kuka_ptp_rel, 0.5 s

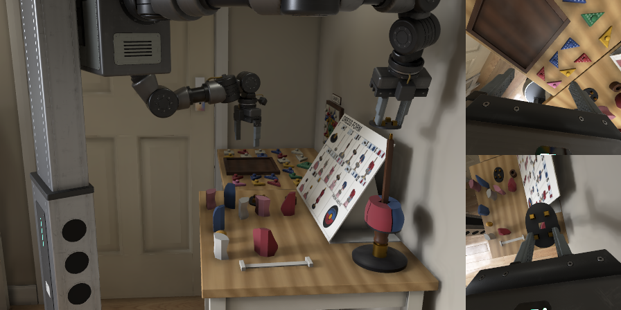R joints 92 77 -92 79 -76 22 33, 476 -571 348, 20 37 -91, 88 -48 0, 37. L joints 28 -7 -13 77 1 -106 14, 571 134 141, 0 0 -100, 0 -100 0, 110. Torso joints 886. Base. Camera -397 -1294 556, 52 81 -26, 84 -53 1

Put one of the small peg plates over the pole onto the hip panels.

R: PTP_REL {A1 -1.34, A2 -0.20, A3 -0.89, A4 -4.90, A5 0.46, A6 1.54, A7 -5.75}
R: GRIP(26.9)
L: PTP_REL {A1 -0.02, A2 0.01, A3 0.08, A4 0.03, A5 -0.01, A6 0.00, A7 -0.06}
